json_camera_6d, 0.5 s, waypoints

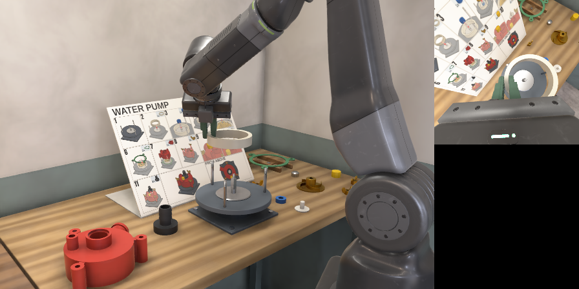R -19 -29 1042, 3 68 73, 100 5 -9, 9. Base. Camera 484, 1 -96 -28
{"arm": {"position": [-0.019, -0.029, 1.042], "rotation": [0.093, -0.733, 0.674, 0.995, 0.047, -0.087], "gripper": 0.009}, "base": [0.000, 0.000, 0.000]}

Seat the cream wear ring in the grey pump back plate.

{"arm": {"position": [-0.008, 0.027, 1.066], "rotation": [0.139, -0.734, 0.665, 0.988, 0.057, -0.144], "gripper": 0.000}, "base": [0.000, 0.000, 0.000]}
